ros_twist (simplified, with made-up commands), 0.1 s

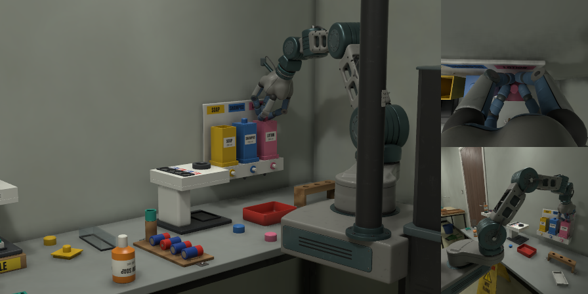R 693 -338 275, 60 -4 -80, -61 -68 -42, 15, tips 0 -10 156, 13 0 157, 0 24 156, -24 0 156. Base. Camera -803 1274 528, 71 -68 -16, -69 -72 -1

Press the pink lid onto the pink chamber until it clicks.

twist: {linear: {x: 0.001, y: 0.004, z: 0.015}, angular: {x: 0.00, y: 0.00, z: 0.00}}
gripper: {position: 0.037}
thumb: {thumb_x: 0.000, thumb_y: -0.101, thumb_z: 0.001}
index: {index_x: 0.099, index_y: 0.000, index_z: 0.005}
middle: {middle_x: 0.000, middle_y: 0.043, middle_z: 0.008}
ring: {ring_x: -0.038, ring_y: 0.000, ring_z: 0.003}
cmd_vel: {linear: {x: 0.000, y: 0.000}, angular: {z: 0.00}}
